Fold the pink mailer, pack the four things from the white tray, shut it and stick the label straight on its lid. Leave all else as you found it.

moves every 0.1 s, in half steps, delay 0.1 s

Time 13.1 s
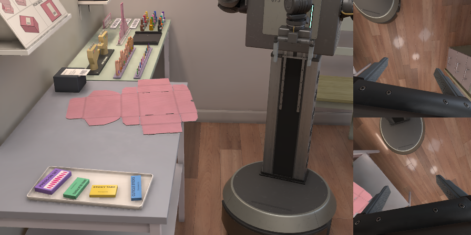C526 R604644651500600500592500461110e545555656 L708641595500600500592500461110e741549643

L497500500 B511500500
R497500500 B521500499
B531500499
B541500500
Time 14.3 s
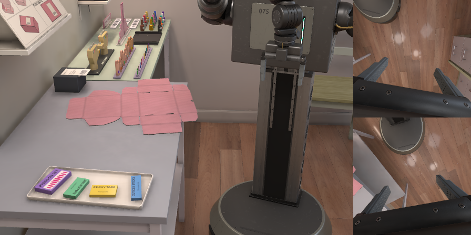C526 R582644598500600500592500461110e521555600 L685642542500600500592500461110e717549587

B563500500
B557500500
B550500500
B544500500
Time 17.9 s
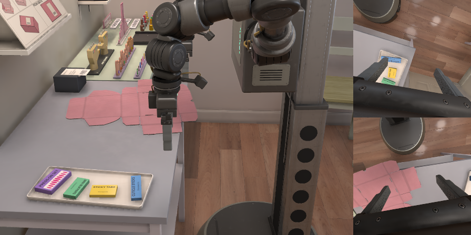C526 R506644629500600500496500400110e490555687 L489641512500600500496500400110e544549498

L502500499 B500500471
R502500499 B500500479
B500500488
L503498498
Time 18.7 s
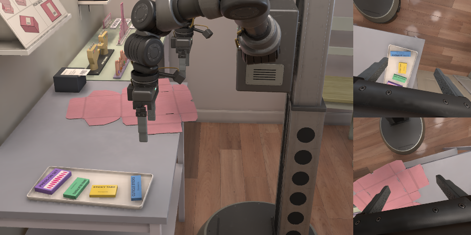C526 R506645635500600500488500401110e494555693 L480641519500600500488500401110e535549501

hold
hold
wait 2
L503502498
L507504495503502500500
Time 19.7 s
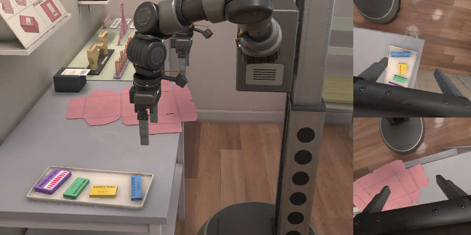C526 R506644635500600500488500401110e494555693 L482643517499600503484502401110e539553497

L521524488510514503500
L523530491511516505500
L523536494511520505500
L523542501513524505500e530556469
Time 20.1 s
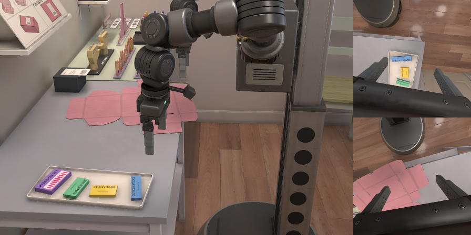C526 R506645635500600500488500401110e494555693 L486649515497599510473509404110e546561491

L521548509515528507500e528568468
L519552520515532507500e524572468
L516556530516536508500e511576475
L510558542517540510500e504580478
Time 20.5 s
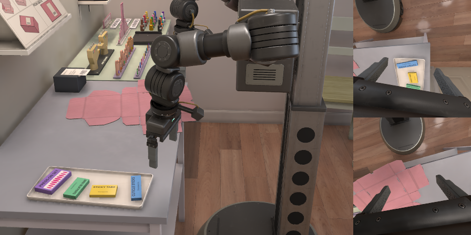C526 R506644635500600500488500401110e494555693 L491659517495598522453517413110e551576484

L503556552517546510500e489586481
L499554564516550513500e481588487
L493552573516554516500e469584495
L491546580514558517500e457578499
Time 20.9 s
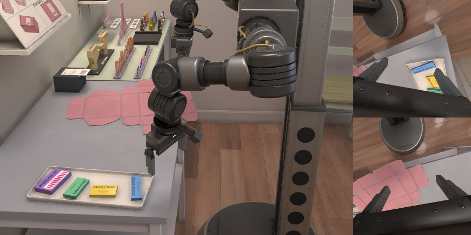C526 R506645635500600500488500401110e494556693 L491671529497594535425521437110e547594481

L489538584514564520500
L485532589512566521500e438564510
L485526589509568523500e431552517
L483518586506570525500e423536523
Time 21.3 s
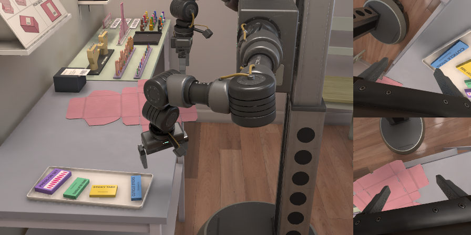C526 R506644635500600500488500401110e493555692 L488679547503590544403513481110e535608484

L484512580503572525500e418524529
L485504572501572526500e420514532
L485500565499572526500e416496537
L485498555496572525500e419486541
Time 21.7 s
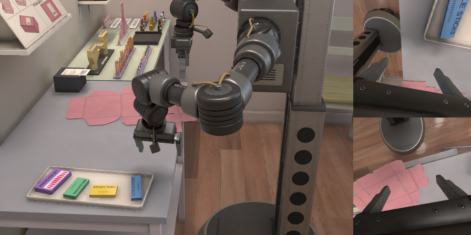C526 R506644635500600500488500401110e494555693 L484682565510590542409492540110e517611491

L484494543493568525500e424476542
L484492533490566524500e430468543
Re500502500 L483488524487564524500e437456542
L483486514486558522500e446448541
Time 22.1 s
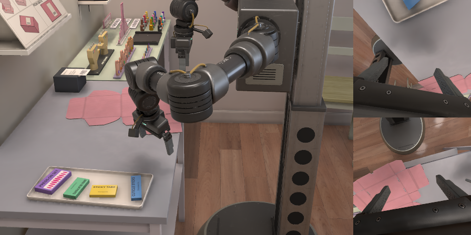C526 R505645635500600500488500401110e494555693 L481681572512594531436483575110e502604500

L482484506485554520500e455450540
L482484498484550516500e461450538
L481484494483546514500e465448537
L481482491485540513500e474448533
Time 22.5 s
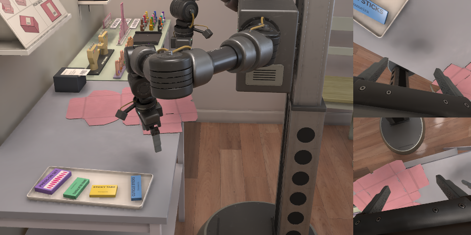C526 R505644635500600500488500401110e494555693 L477677573507599515477487596110e493593508

L483482490486534512500e483454527
L486484488485530510500e484458526
L486486488486524508500e486464522
L487488489489518505500e492472516
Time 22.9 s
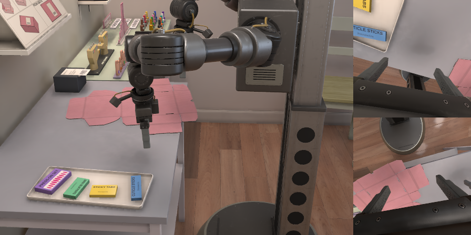C526 R506644635500600500488500401110e494556693 L474674570502600505498495600110e490584514

L491490491493512505500e497482510
L497492495497508502500e499488506
hold
L500500500
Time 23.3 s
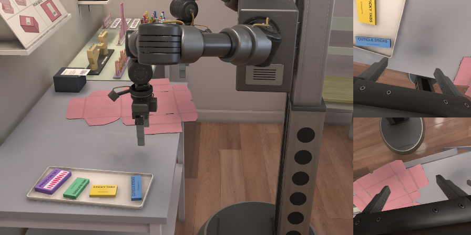C526 R506644635500600500488500401110e494556693 L472672569500600500507500600110e489582515

hold
hold
R492504537500532500460 L509504537498498501460
R484508578500564500460 L519508575498496501460
R477510599500578500460 L522510597500494500460
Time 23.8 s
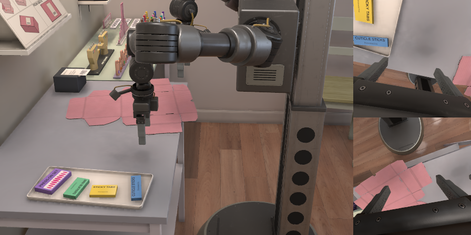C526 R504645642500600500466500406101e492557700 L474673576500600500505500600096e484581522

R479510601500578500460e500504593 L521510598500494500460
R481510594500578500468e515486590 L524510593500496500460
R482508589500578500500e521488591 L525510587500496500460
R482510589500578500500e518504590 L524510589500494500460
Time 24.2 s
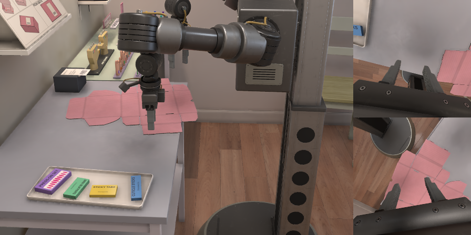C526 R499648665500600500416500446055e494556720 L480676598500600499501501600031e473581542

R481514594500578500460 L523510594500494500462
R480522593500578500460 L521510595502494499500e477502605
R481528590503578500460 L523510591502494499500
R483540583503578500500 L523510587500494500500
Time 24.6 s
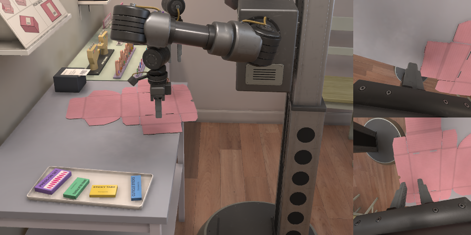C526 R495653684500600500400500500006e497561739 L484678618500600499496501600000e468582564

R484550580501580502500 L524510589500496500500
R483558583500580500500e518550573 L523510591500496500500
R481560584500580500500e523550570 L522512593500494500500
R482560582500580500500e525552566 L523512591
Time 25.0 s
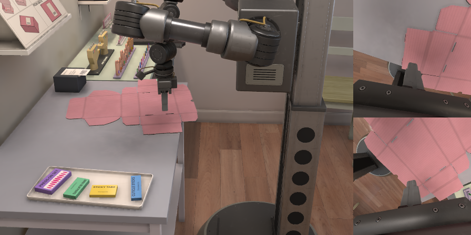C526 R491664699500600500413500550000e501572755 L488680635500600499493501600000e467585585

R484562580501580502500 L523512587501496502500
R484560580501580502500 L520522577501494502500
R484562580501578502500 L517538562
R483564576500578500500 L511564539502498499500
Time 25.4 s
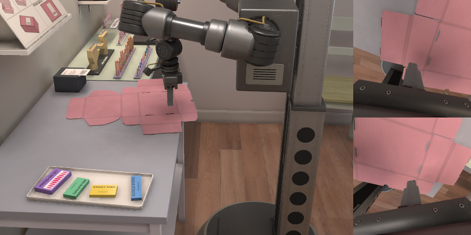C526 R488677717500600500456500590000e508584769 L493685651500600499489501599000e469590603

R485566565500572500500e527548537 L503578518e503558525
R490578541501546502500e510554517 L500556503
R495586521e497554507 L499520498
R500558507e494538499 L500502497
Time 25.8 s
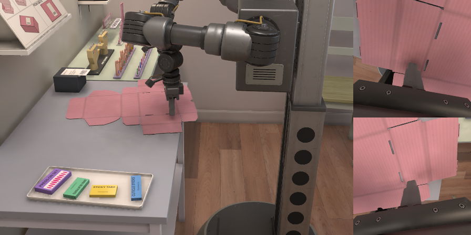C526 R486695727500600500490500599000e511595774 L493696654500600500489501599000e470598606

R500520500
R500500497500500500500
hold
R500498500
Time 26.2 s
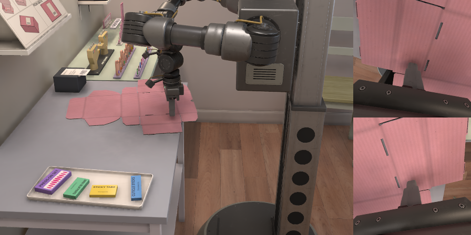C526 R486696727500600500489500599000e510597773 L493696654500600500489500599000e470598606

R500502500
R497508500 L498506501
R493514497 L497514502
R495516496 L498518501
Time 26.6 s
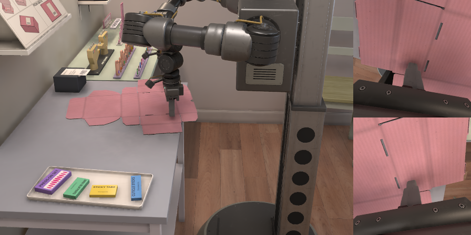C526 R485698727500600500489500599000e510598773 L493698654500600500489500599000e470599606

R499514498 L500514500
R500508500 L500508500
R500508497 L500508497
R498508484 L496508483
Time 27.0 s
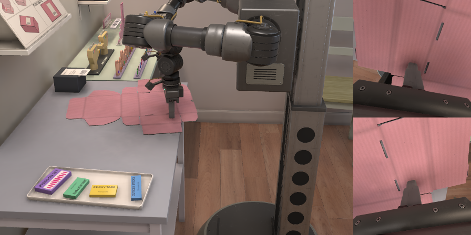C526 R485699727500600500489500599000e509599773 L493699654500600500489500599000e470600606

R496508466500502500500 L491508467499502498500
R493508449500504500500 L483508448498504501500
R489508439499506498500 L472508436498506501500
R482508434499508498500 L461508432499508498500
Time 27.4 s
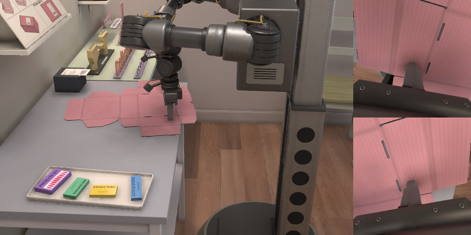C526 R484699719500600501492499600000e504600767 L490699646499600500492500600000e467600598

R479508432497508500500 L453508430499510498500
R472508434500510500500 L444508432498510501500
R468508434500512500500e458504441 L437508432498510501500
R463508438500512500500e462502439 L429508438500512500500
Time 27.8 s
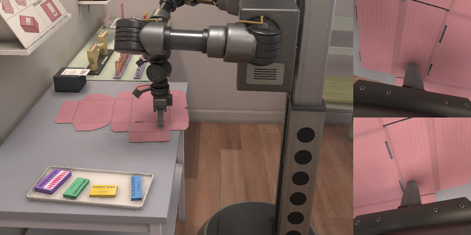C526 R478699705500600500499500600000e495600755 L480699632500600500499500600000e465598582

R459508443499512498500 L425508443500512500500
R460508450499512498500 L426508452498512501500
R459508456500512500500 L429508459498512501500e502492464
R460508465500510500500 L432508467500510500500e502492479
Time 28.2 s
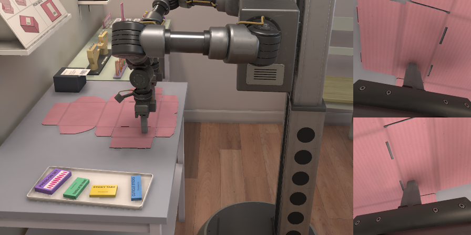C526 R471699695500600501508499600000e489601744 L465699622500600500508500600000e465596571

R465508471498508501500 L440508474500508500500e501496484
R476508483 L460508485
R488504494500502500500 L484504494498502501500
R497490500 L499490498
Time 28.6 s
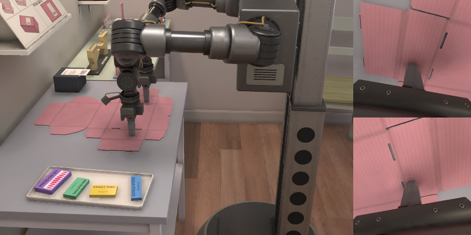C526 R466699691500600500512500599000e487601740 L457699618500600500512500599000e465595569

R506474505 L507474493
R528472522 L523472474
R551486537 L541484454
R561496545 L548496444
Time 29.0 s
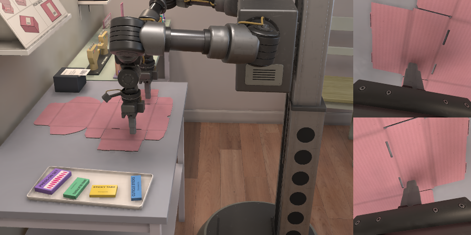C526 R471695695500600500512500599000e490598746 L462694613500600499512501599000e466592562

R558502544 L547502445
R549508538 L540508452
R540510528 L532512462
R523508515 L518508477
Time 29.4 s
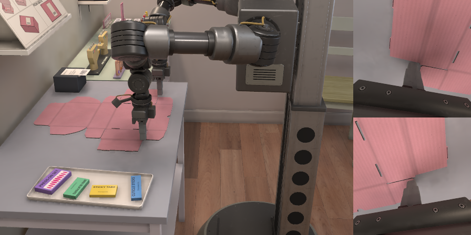C526 R483696704500600500512500599000e495599756 L471696602500600499512501599000e468593553

R507504507
hold
hold
R510502515500498500500 L518504514500498500500
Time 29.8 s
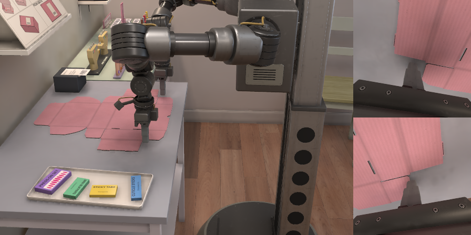C526 R483696704500600500512500599000e496600756 L471696602500600499512501599000e468593552

R517506527500496500500e516500523 L533510526500496500500
R512516521e510508515 L527516525
R504522502 L512520516
R500516486 L502518513
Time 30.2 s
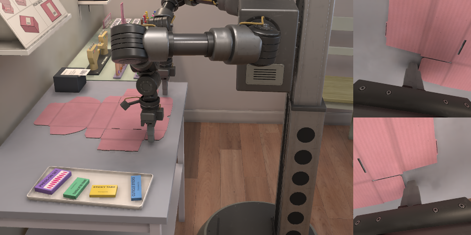C526 R486699708500600500510500599000e498601759 L476699606500600499510501599000e467596557

R497506478 L500508517
R497500482 L500502517e497496520
R497494495 L500496514
R497482495 L499482513
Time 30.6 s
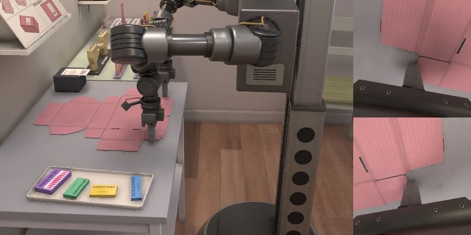C526 R485699705500600501510499599000e496602757 L476699608500600498510502599000e466595560

R499466488 L499466513
R499454478 L503456518
R499454478 L503454518
R500472503 L499472498
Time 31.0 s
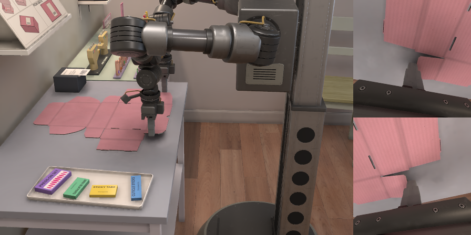C526 R485691703500600502510498599000e495596756 L476691610499600498510502599000e467589561

R502498530 L496498473
R504534529e516518526 L496534471
R501556509 L500556490
R498540487 L501542512
